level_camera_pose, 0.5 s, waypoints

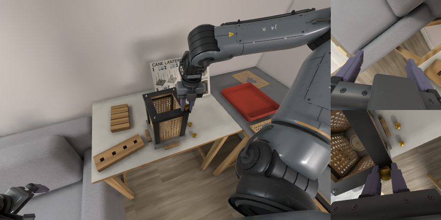R 92 419 388, 0 100 0, 100 0 8, 24. L -469 556 55, -19 96 18, 45 -7 89, 94. Base. Head -63 48. Camera 683, 0 75 66, 100 0 0
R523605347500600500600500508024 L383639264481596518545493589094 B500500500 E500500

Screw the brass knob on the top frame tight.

R523605347500600500556500417000 L383639264481597518545493589094 E497501
